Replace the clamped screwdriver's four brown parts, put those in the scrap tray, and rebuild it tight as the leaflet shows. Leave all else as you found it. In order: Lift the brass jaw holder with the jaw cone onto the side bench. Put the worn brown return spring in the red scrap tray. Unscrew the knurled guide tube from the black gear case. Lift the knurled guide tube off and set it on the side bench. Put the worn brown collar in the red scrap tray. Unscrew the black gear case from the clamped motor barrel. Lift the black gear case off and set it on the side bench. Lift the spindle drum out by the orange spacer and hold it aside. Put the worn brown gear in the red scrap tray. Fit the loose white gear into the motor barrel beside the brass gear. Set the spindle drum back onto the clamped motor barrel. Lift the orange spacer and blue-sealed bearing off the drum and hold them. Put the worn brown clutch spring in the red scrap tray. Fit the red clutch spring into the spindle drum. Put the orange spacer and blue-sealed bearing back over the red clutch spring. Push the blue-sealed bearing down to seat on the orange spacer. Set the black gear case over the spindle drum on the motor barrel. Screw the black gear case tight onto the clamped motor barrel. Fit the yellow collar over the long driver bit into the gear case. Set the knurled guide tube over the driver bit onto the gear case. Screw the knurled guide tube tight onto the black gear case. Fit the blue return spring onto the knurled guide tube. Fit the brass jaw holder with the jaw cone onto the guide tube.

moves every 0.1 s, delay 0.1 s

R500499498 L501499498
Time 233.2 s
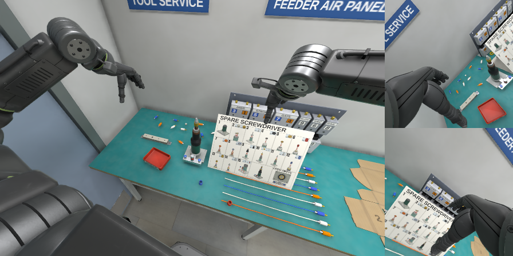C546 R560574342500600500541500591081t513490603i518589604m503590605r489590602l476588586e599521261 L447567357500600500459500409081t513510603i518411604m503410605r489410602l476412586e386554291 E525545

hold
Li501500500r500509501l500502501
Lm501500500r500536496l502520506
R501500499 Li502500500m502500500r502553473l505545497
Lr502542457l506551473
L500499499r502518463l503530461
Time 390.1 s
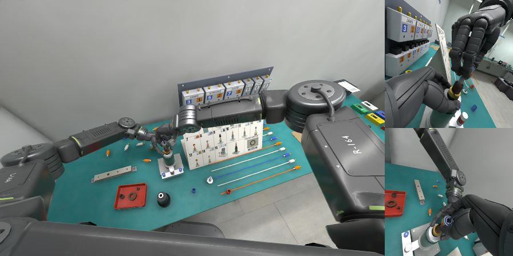C552 R471624325490598485417500556015t512525604i519551605m506553605r491536547l482535543e565556307 L471641327553547429420501440019t515483604i513439605m506463562r492466555l482467550e399588286 E504552

R501487499e498489501 L500497498
R501485499 L500494498t492499500i499501500
R502488498 L501493498
R501492499t505525490 L501494499t495500500i500501500
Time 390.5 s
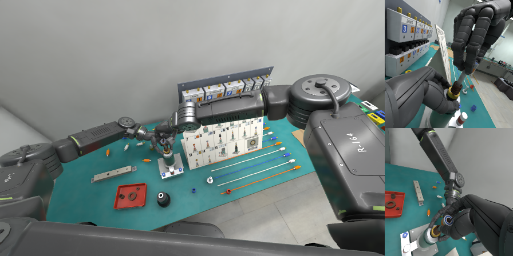C552 R471620325490599486417500556015t512525604i519551605m506553605r491536547l482535543e565553308 L471639326553547429420500440019t511482604i512438605m506463562r492466555l482467550e398587286 E504552

R501495499 L501496499t498501500
Lt500501500
Lt502501500
R501502498 Lt504501500
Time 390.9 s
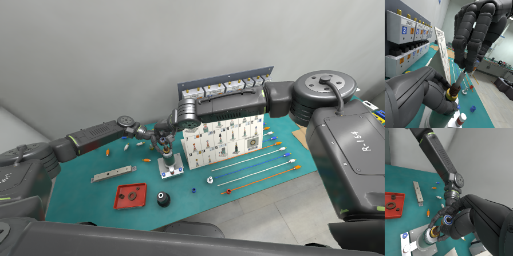C553 R471618325490599486417500556015t514525604i519551605m506553605r491536547l482535543e565551307 L471638326553547429420500440019t508482604i512439605m506463562r492466555l482467550e397587285 E504552

R501502498 Lt504500500
Lt503500500
hold
R501499499
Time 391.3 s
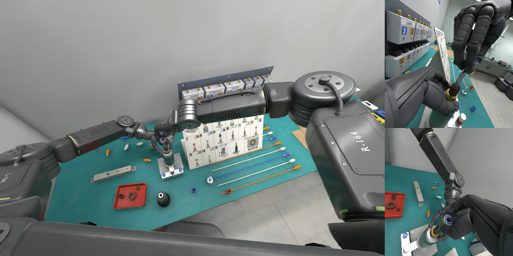C552 R471619325490599486417500556015t514525604i519551605m506553605r491536547l482535543e565552307 L471638326553547429420500440019t512482604i512439605m506463562r492466555l482467550e397587285 E504552

R501495499500500499500
R501490499500500498500
R501483499
R500476498
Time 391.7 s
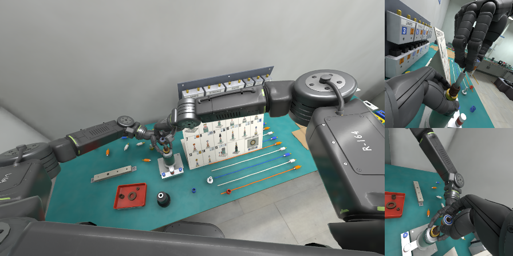C552 R471616325492599486417501556015t514525604i519551605m506553605r491536547l482535543e565550307 L471638326553547429420500440019t512482604i512439605m506463562r492466555l482467550e397587285 E504552

R501468498
R502463498
R505461499e505476497
R509463500
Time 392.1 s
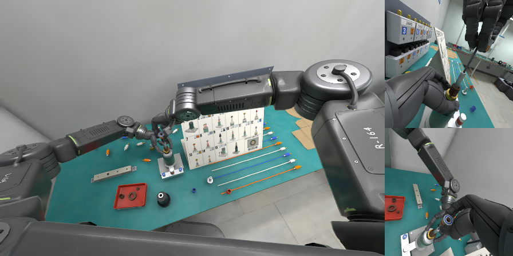C552 R471606325492599486417501556015t514525604i519551605m506553605r491536547l482535543e566544307 L471638326553547429420500440019t512482604i512439605m506463562r492466555l482467550e397587285 E504552

R518467501
R526471501
R534477502
R538480502
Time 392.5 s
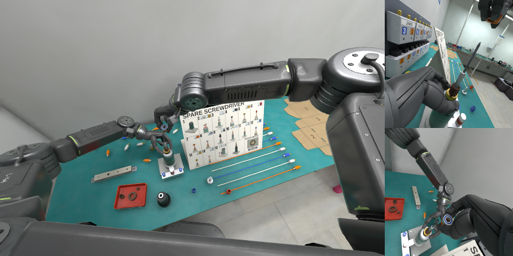C552 R478597326492599486417501556015t514525604i519551605m506553605r491536547l482535543e573539305 L471638326553547429420501440019t512482604i512439605m506463562r492466555l482467550e398587285 E504552

R540484502
R541487502
R542489502e534497484
R542490503
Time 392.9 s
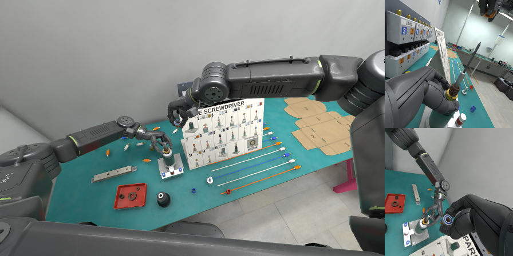C552 R490593327492599486417501556015t514525604i519551605m506553605r491536547l482535543e584538300 L471638326553547429420501440019t512482604i512439605m506463562r492466555l482467550e397587285 E504552

R542492503
R542493503500500499500
R542494503
R543495503
